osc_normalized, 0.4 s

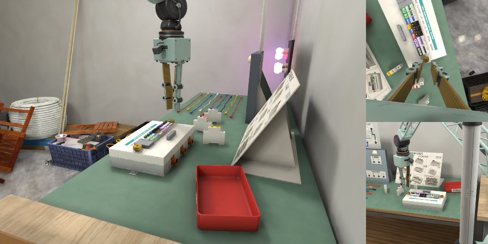R 602 717 988, 0 0 -100, -89 46 0, 31. Base. Camera 937 -92 1202, -32 89 -31, 94 34 0

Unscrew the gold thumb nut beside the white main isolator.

[0.003, -0.004, -0.040, -0.002, 0.000, 0.008, 0.65, 0.000, 0.000, 0.000]
